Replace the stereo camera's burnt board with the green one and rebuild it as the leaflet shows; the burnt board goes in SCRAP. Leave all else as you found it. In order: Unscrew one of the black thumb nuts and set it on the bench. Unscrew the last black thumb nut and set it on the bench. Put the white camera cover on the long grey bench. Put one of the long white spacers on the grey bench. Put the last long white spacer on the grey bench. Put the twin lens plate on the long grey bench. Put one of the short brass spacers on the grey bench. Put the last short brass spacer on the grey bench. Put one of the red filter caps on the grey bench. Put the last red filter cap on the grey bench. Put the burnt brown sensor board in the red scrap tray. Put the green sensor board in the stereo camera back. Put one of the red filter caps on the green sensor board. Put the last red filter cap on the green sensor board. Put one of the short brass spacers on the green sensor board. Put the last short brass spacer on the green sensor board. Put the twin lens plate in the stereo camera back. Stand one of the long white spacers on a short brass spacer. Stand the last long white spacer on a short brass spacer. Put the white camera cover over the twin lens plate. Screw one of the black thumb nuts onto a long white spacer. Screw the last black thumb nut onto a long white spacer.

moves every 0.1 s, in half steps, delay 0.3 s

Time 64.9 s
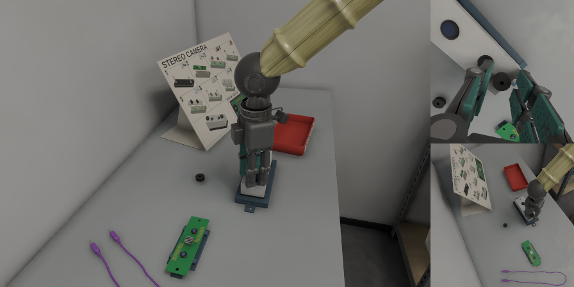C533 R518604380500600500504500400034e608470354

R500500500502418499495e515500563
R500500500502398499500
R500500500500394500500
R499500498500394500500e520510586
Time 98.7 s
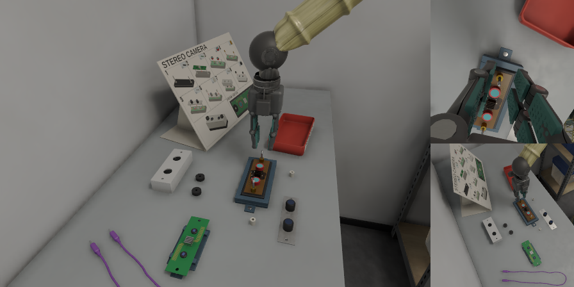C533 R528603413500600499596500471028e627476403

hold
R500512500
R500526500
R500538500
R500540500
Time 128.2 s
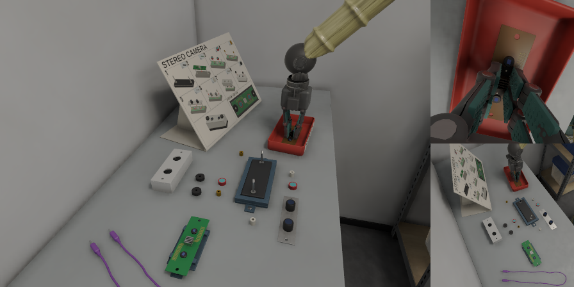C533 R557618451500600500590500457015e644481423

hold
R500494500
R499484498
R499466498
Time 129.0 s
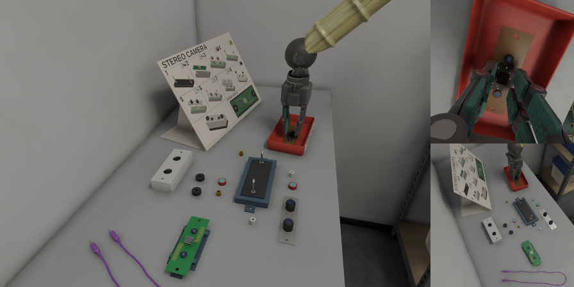C533 R557610451500600500590500457025e647478421

R442468423502496499500e465482458
R433488409502496499507e447492455
R428496401500496500500e439496450
R423496397e438498449
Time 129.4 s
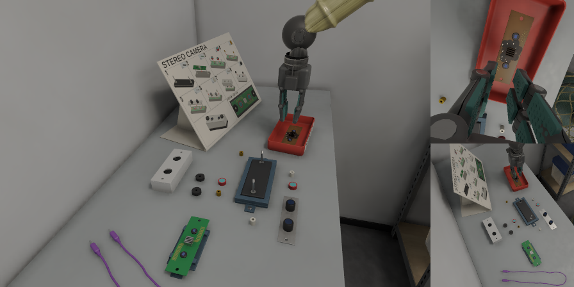C533 R549598439500600500591500459025e645472413

R422494395500496500500e438502449
R425496396e440506447
R425496396498496501500
R423496397498496501500
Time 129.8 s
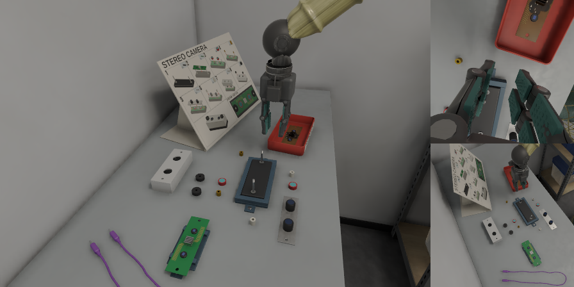C533 R532597417500600501592500461032e631471401

R423496397498494501500e440514443
R423496397e443518445
R424496398501496502500e442520444
R423496397501496502500e443524441
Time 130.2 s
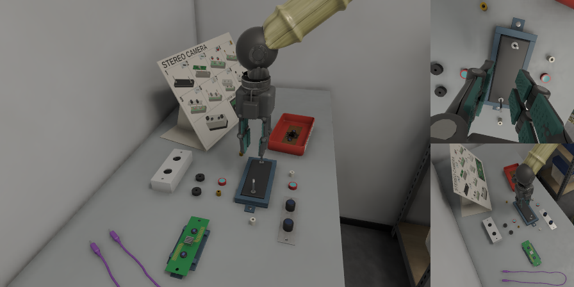C533 R516596394501600500593499464032e617474388

R424496394498496501500e445528440
R426498397498496501500e445532440
R426498402501496502500e448534441
R433504409501496502500
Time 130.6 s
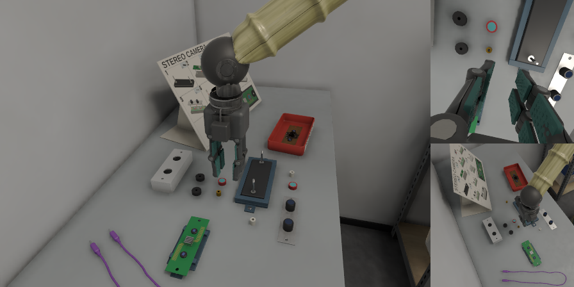C533 R499596370501600500594499467032e604479375

R445520425498496501500
R461536447
R477546470
R490542487501500502500
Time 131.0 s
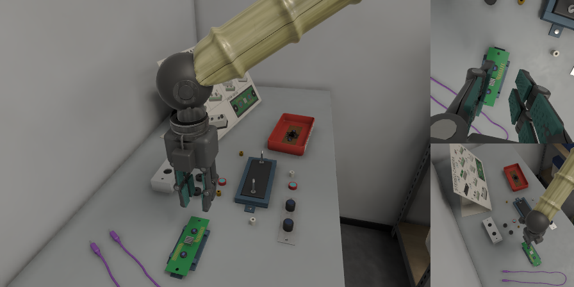C533 R485597350501600500595499470032e593488362

R498530497
R500516500
R501508502
hold
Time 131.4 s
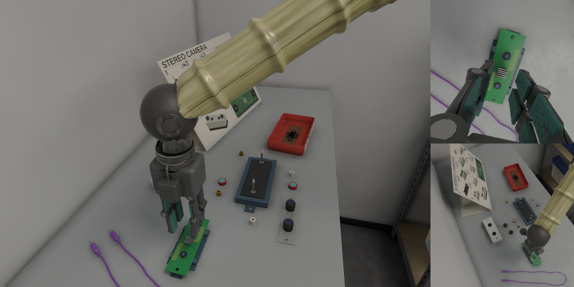C533 R481606346500600500595500470032e588493359

hold
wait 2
R500510496
R500522493e492512507
R500534496e491518508
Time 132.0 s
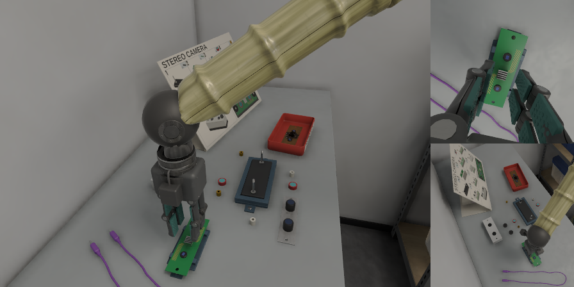C533 R481607346500600500595500470032e588493359

R500538500e489518502
R502530499
R502518499
R500508500
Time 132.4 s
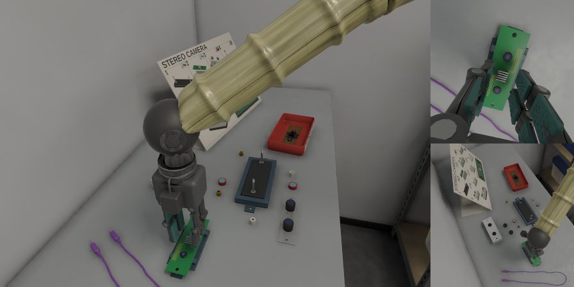C533 R481613346500600500595500470032e586497360

hold
hold
R500500500500498500479
R500500500
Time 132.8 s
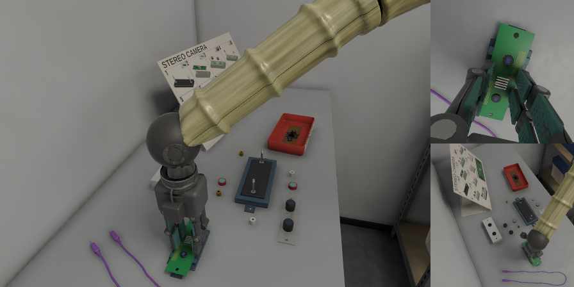C533 R481616345500600500595500470032e585498360

hold
hold
hold
R500498500500500500494
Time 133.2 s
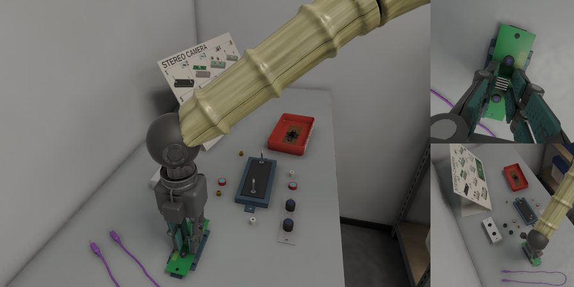C533 R481616345500600500596500471015e585498360

hold
hold
hold
R503488501
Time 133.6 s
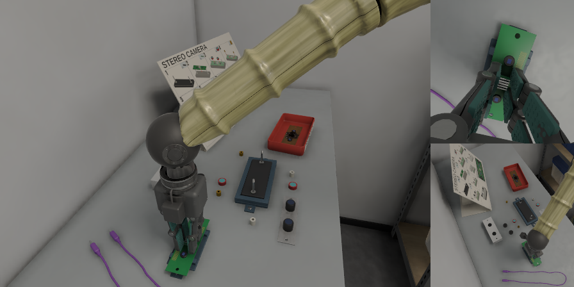C533 R481616345500600500596500471015e585498360

R506474506
R521458523
R538452543
R558456568e552446551
R573468586e560446564
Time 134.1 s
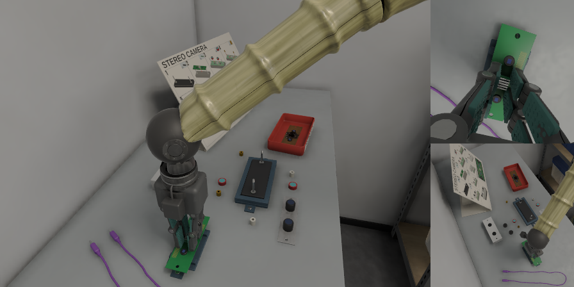C533 R482613347500600500596500471015e588494361

R581476596e565448566
R584476596e566454563
R580476594e567460560
R576478590e565466557
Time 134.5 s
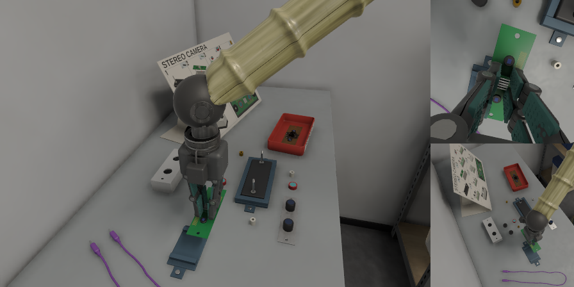C533 R496604363499600500596501471015e601482373

R567482579
R558488568
R546500552
R533512539
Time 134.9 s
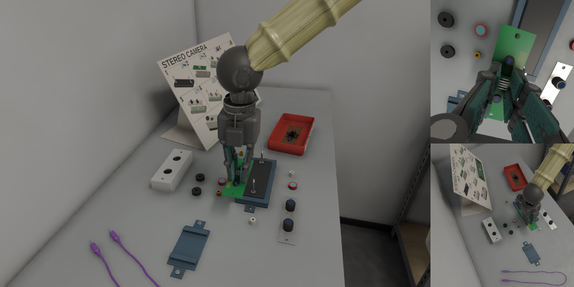C533 R513599383499600500596501471015e616474386

R518516522
R507514508
R501508502500500500500
hold
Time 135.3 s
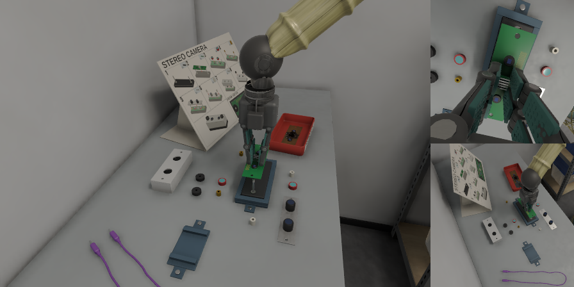C533 R522600394500600500596500471015e621472390

hold
hold
hold
R500502500
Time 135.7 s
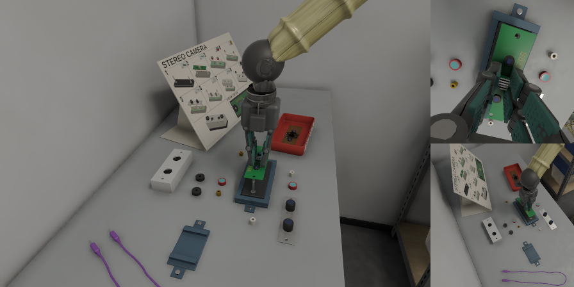C533 R522602395500600500596500471015e620473391

R500504500
R500504500
R500504500
R500506500e498506508
R499506498
